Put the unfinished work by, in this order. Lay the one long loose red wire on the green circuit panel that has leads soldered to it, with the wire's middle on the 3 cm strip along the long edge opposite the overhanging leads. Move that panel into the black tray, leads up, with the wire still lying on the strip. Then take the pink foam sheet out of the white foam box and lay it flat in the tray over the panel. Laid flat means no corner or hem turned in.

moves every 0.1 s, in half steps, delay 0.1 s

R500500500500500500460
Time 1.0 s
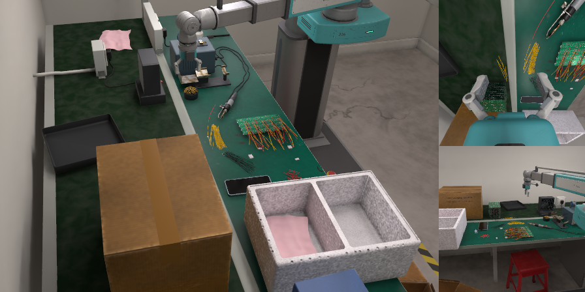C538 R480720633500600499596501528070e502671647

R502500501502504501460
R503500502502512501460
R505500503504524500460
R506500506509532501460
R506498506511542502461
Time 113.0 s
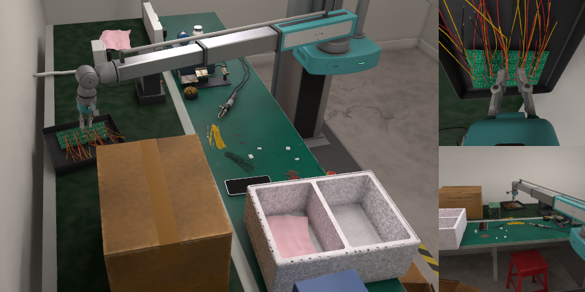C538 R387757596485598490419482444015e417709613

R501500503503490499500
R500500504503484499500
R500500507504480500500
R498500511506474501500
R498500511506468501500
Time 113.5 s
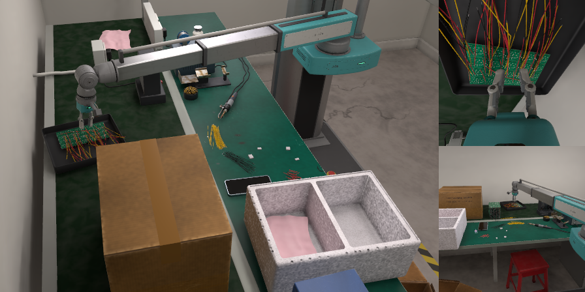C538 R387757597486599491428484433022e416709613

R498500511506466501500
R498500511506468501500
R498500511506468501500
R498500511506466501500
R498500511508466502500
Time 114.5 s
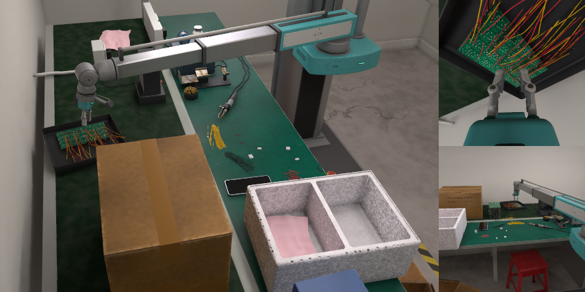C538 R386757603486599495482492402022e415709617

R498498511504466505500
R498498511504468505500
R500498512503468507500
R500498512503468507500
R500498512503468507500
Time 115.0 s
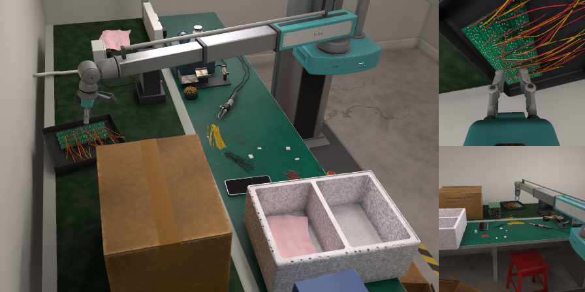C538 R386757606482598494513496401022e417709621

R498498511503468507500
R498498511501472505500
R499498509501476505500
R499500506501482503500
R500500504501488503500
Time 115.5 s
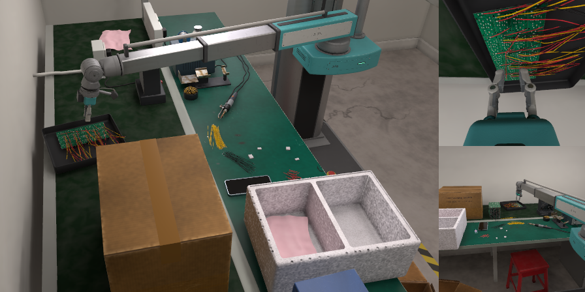C538 R385757609478597491539500408022e419709625

hold
R502498501500498500500
hold
hold
R500500500
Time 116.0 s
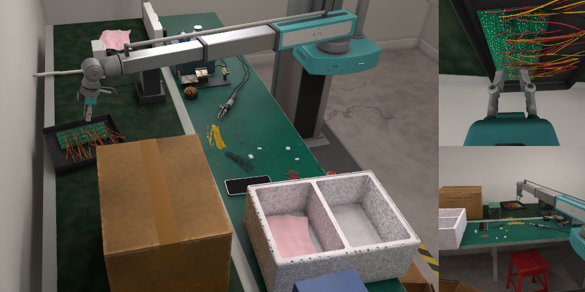C538 R385757609478597490543500410022e419709626

R500510500e498510499
R500526500e501526498
R500542500e499538497
R500550500e498544499
R500552500e498544499
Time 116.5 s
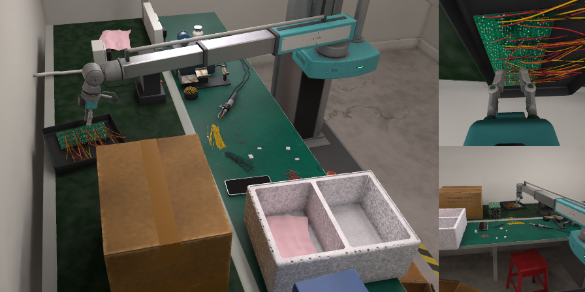C538 R385763609478597490543500410022e419714626

R500546500e501544498
R500534500e503536499
hold
hold
R500498500
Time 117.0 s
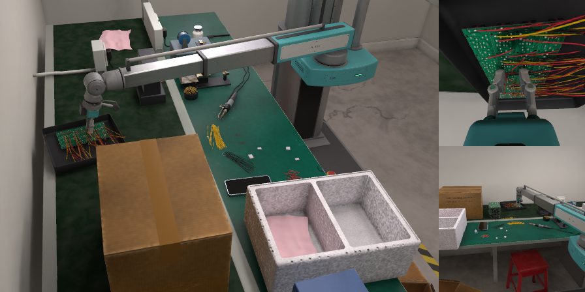C538 R385771609478597490543500410022e419724626

R502500501
R504500500501500498500
R506500501502500497500
R502502501503500495500
hold
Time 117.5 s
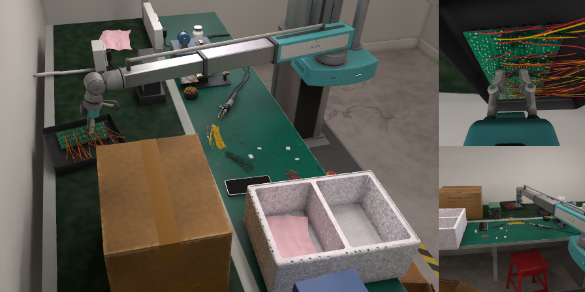C538 R386772610480598491543500410022e419724626

R498500499502500497500
R500500500501500494500
R500502500501500494500
R500502500502500497500
R500502500503500495500
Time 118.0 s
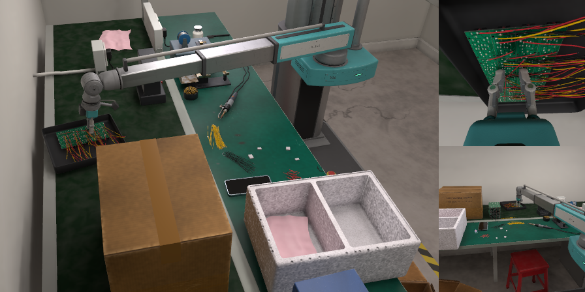C538 R386772610484598492543500410022e416724625

R500502500503500495500
R498502499503500495500
R500500500503500495500
R500500500
hold
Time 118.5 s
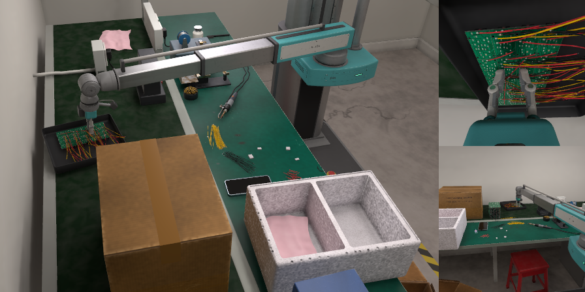C538 R386772610489599495543500410022e414724623

hold
hold
R499500502
R496500507
R494500510498500499500
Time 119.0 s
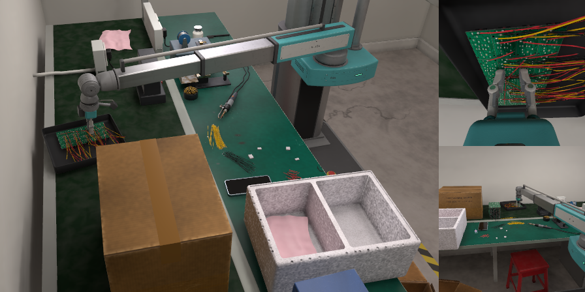C538 R386772610489599495543500410022e414724623

R494500510498500499496
R495500509
R495500509
R497500510500500500496
R496500511
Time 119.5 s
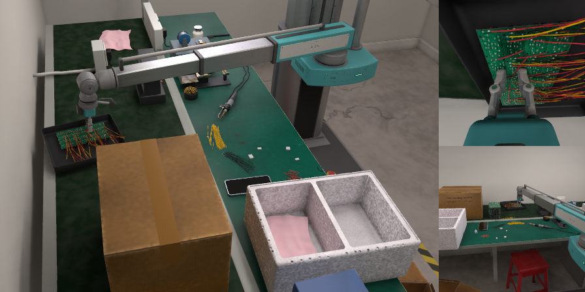C538 R384772613489599494543499410017e412724626

R496500511
R494500510
R494500510
R494500510
R497500510
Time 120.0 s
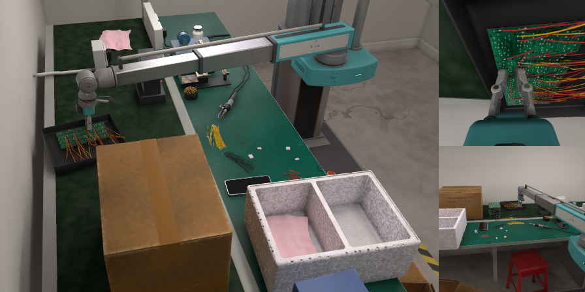C538 R383772616489599494543499410014e411724629

hold
hold
hold
R500498500
R500488500e501490498
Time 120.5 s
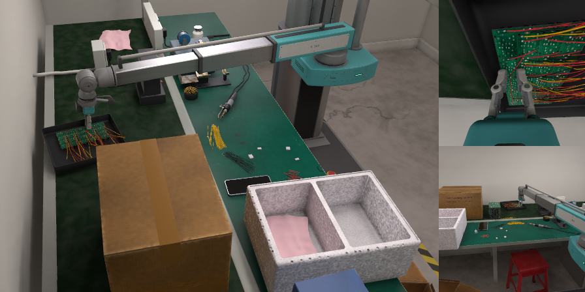C538 R382772616489599494543499410014e411724630

R500476500e501476498
R500464500e501464498
R501452498e501460498
R500442500e503456499
R500442500e502456501
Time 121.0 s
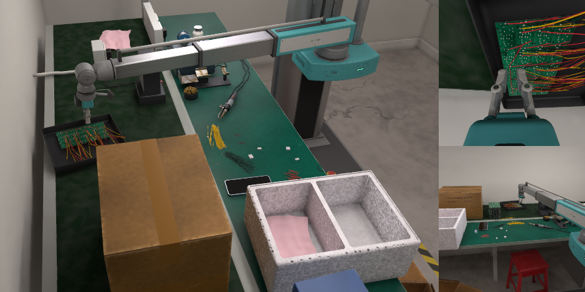C538 R382764616489599494543500410014e411717630

R500442500e500456500
R500442500e500456500
R500444500e500456500
R500442500e500456500
R500444500e500456500
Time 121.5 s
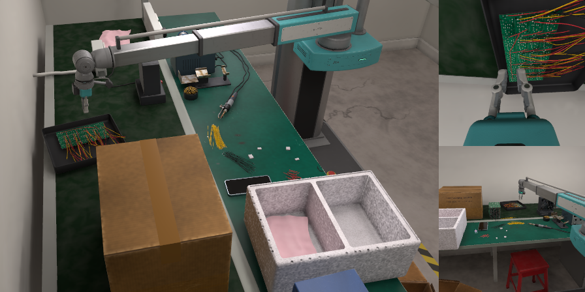C538 R382751616489599494543499410014e411704630

R500444500e500456500
R500444500e500456500
R500442500e500456500
R500442500e500456500
R500448500e500456500
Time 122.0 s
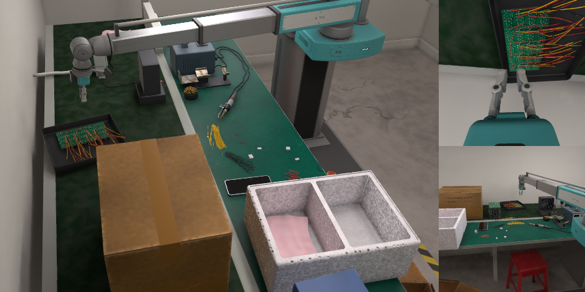C538 R382739616489599494543499410014e411692630

R500460500e498460499
R500478500e498478499
R500494500
hold
hold
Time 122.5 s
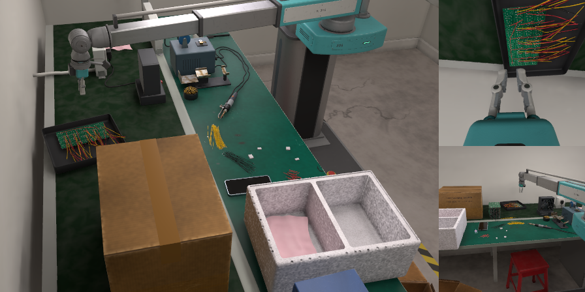C538 R382732616489599494543500410014e411684630

hold
R515498495500502500540
R533498492501502498500
R552500487501502498500
R566500483502502497500
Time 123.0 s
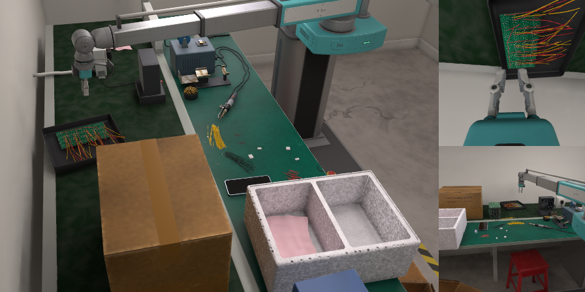C538 R387732615490599495542500409022e414684629

R583500477502504497500
R598500472503504495500
R602502472503504495500
R602500472501504494500
R604500474501504494500
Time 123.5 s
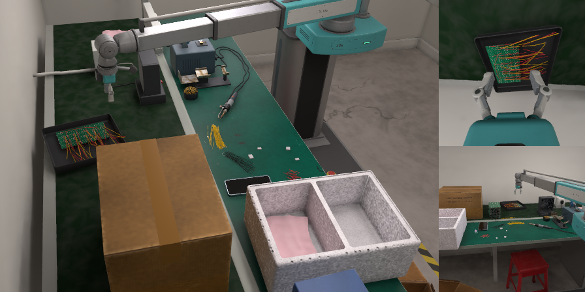C538 R412733608494600497539500408054e434684623

R605500472503504495500
R603500471503504495500
R603500471501504494500
R602500472501504494500
R603500471501504494500
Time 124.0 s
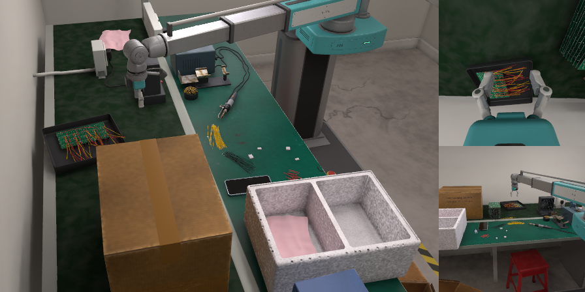C538 R440733600499600499535500406054e459684616

R602500470501504494500
R603500468503504495500
R601500467503504495500
R602500465500506496500
R601500463500506496500
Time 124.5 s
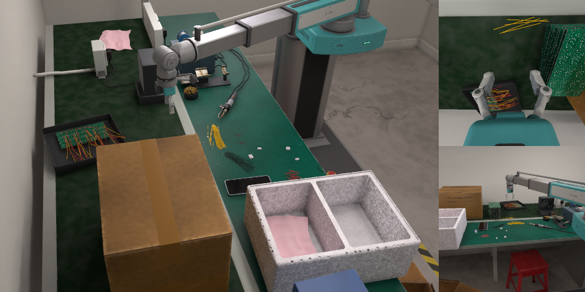C538 R468733592503600501531500405054e484684608

R600498462501504494500
R596500459501504494500
R597498455501504494500
R597498451501504494500
R592498447501504494500
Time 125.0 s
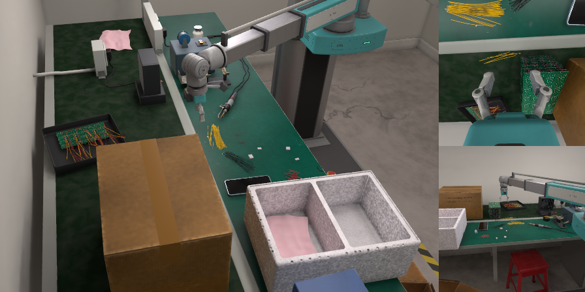C538 R496733580508600502527500404054e507684598

R589498444501504494500
R586498437501504494500
R580498431501504494500
R576498427501504494500
R572498422501504494500
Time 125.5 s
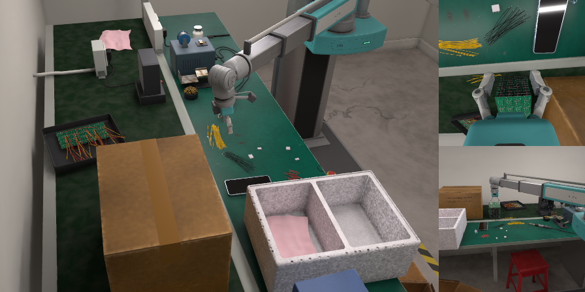C538 R519732563514599504523500403054e526684584

R566498416500504496500
R559498412500504496500
R556498410501504494500
R551498407500504493500
R547498405499504495500
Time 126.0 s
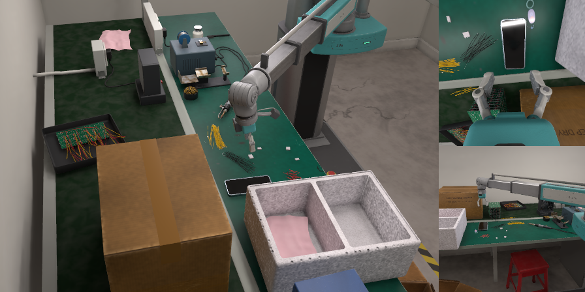C538 R536732539519598504520501402054e539684561

R544498403500504496500
R542498402501504494500
R540498401501504494500
R540498401501504494500
R540496401500506493500
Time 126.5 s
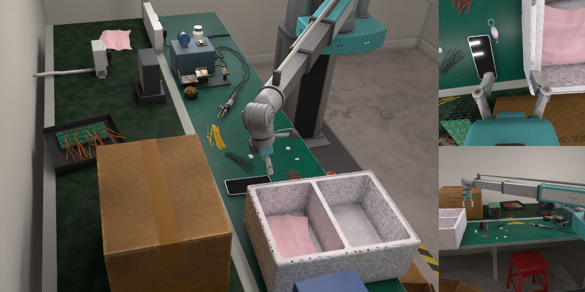C538 R548731512524597504516501401054e546684536

R537496403
R532496414500504496500
R527498430500504496500
R519498448
R514498464
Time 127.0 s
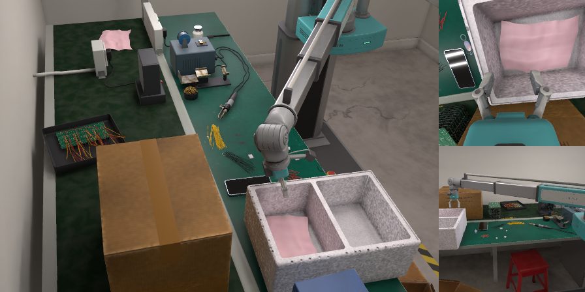C538 R557731489528596504512501401054e552684512

R509498482
hold
hold
hold
hold
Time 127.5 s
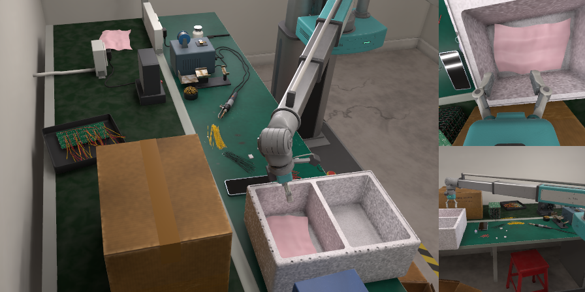C538 R558731485528596504512500401054e553684507

hold
R509498508500500496500
R517498515500500493500
R512498512
R504498505501500498500
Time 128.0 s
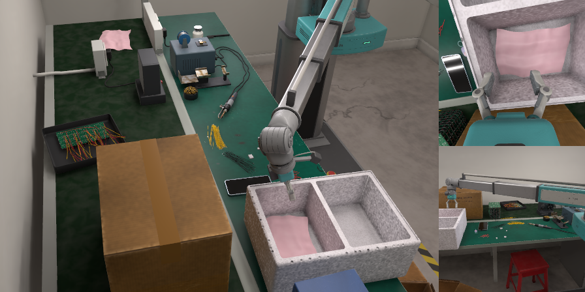C538 R561730487531595503512500401054e554684509

hold
hold
R500500500
R500506500e498508499
R500518500e498518499
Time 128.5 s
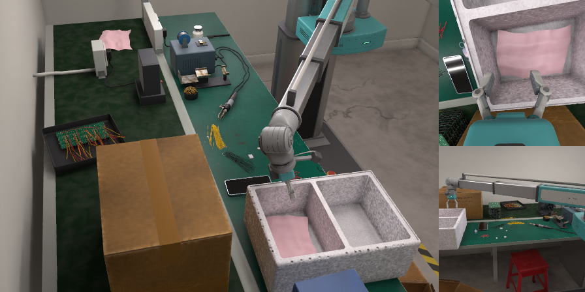C538 R561730487532595504512500401054e554684509

R500532500e498532499
R500542500e500540500
R500550500e502544501
R500556500e504544500
R500556500e503544499
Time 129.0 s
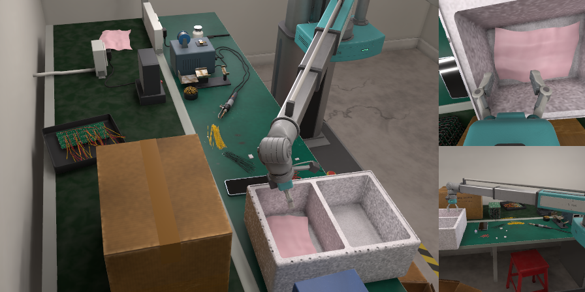C538 R561740487531595504512500401054e554693509

R500556500e502544501
R500554500e500544500
R500554500e500544500
R500554500e500544500
R500556500e500544500
